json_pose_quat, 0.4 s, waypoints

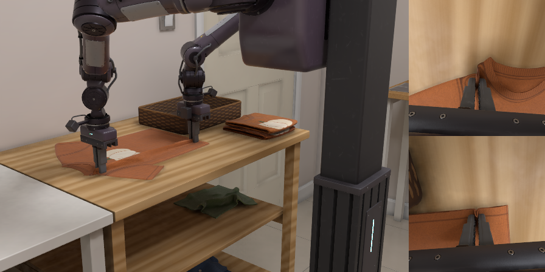R 536 -171 835, 0 0 -100, -100 3 0, 5. L 544 211 835, 0 0 -100, 100 -3 0, 6. Base. Camera -588 1053 1341, 63 -72 -29, -75 -66 -1
{"right": {"position": [0.536, -0.171, 0.835], "rotation": [0.002, 0.697, -0.717, 0.000], "gripper": 0.005}, "left": {"position": [0.544, 0.211, 0.835], "rotation": [0.000, 0.717, 0.697, -0.002], "gripper": 0.006}, "base": [0.000, 0.000, 0.000]}

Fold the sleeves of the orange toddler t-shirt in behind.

{"right": {"position": [0.536, -0.171, 0.850], "rotation": [0.000, 0.697, -0.717, -0.002], "gripper": 0.007}, "left": {"position": [0.544, 0.211, 0.855], "rotation": [0.000, 0.715, 0.699, -0.002], "gripper": 0.007}}
